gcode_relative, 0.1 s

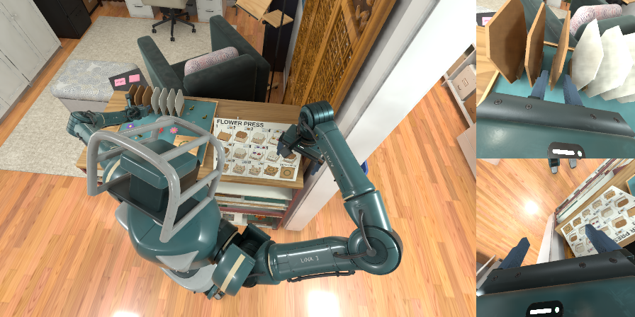R 373 -187 1321, 0 0 -100, 0 100 0, 110. L 429 726 940, 74 40 -55, 47 -88 0, 30. Base. Camera -45 -256 1952, 43 30 -85, 59 -81 1

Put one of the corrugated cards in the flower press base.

T2 G91 G1 X0.0 Y0.0 Z0.0 A0.0 B0.0 C0.0 S0.2
